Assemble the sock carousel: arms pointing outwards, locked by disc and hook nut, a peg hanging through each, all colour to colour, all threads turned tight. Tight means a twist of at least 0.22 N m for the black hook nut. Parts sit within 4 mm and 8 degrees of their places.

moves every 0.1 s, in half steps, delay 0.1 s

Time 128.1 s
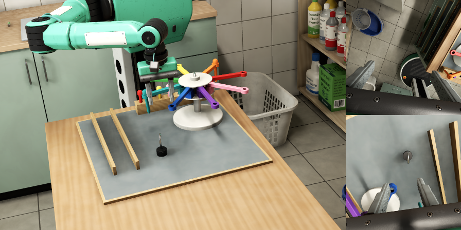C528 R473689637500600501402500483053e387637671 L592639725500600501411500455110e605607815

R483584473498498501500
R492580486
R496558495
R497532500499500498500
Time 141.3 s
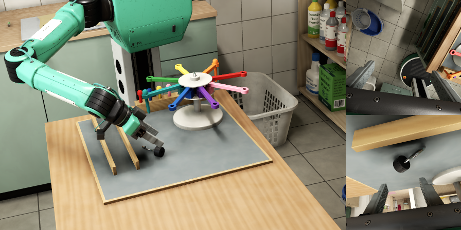C528 R470713628569571513481500598063e363662679 L591638725500600501411500455110e605607815

R498500501499572498500
R497498503500562497500
R497498503500556497500e490466503
R496498501502546499500
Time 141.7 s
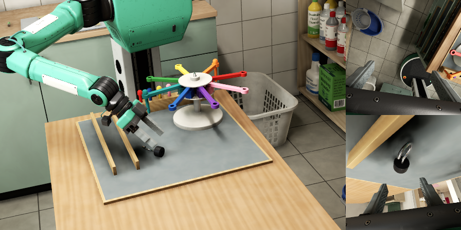C528 R469713628567571479530500595063e353655683 L591639725500600501411500455110e605606815

R497498503500536500500
R496498501500522500500
R498498501
hold
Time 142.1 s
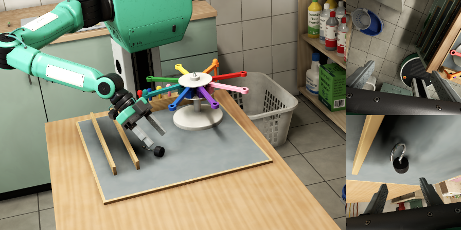C528 R469713628561571465550500586063e352652683 L591639725500600501410500455110e605607815

hold
R500520503500502500488
R501540504500504500484e511510494
R499552506
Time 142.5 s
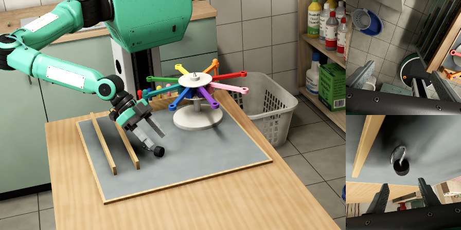C528 R469716628561571464551500586047e352652683 L591639725500600501410500455110e605607815

R500544503
R498534504
R500520503500500500496
R500508503
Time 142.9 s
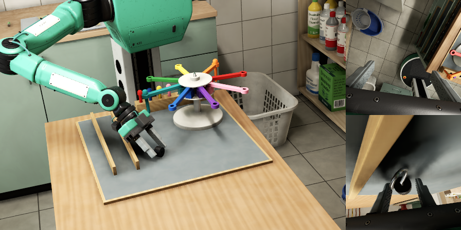C528 R469725629560571464552499585043e354656682 L591639725500600501410500455110e605607815

R498502501500500500460
R498500501500500500460
R500500503500500500490
R500498503500502500490
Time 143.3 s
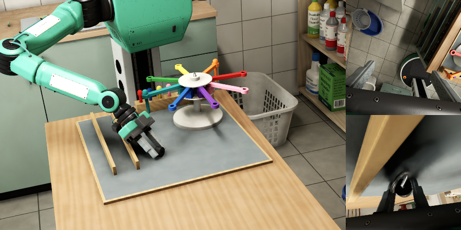C528 R469726629561571464552499585031e354656682 L591639725500600501410500455110e605607815

R500494503500502500490
R500470500500504503500
R500440497503510507500
R501416494514528517500e527454483
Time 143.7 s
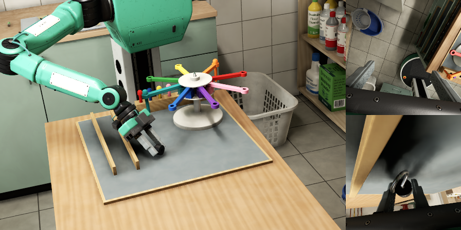C528 R469722628558572462554500584031e354656682 L591639725500600501411500455110e605607815

R501408489524546527500e557440469 Le499498493
R504424486535562534500e587438461
R506450488543570535500
R505482491549572530500
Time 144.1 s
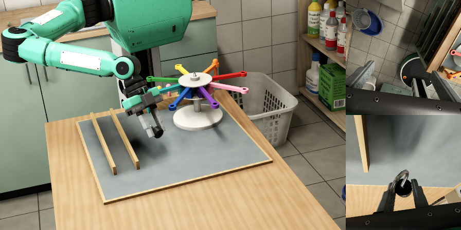C528 R469706626529588463580499560031e364645677 L591639725500600501411500455110e605607815

R506508495553574524500
R507524497557574516500
R513528497557574508500
R516528497557574500500
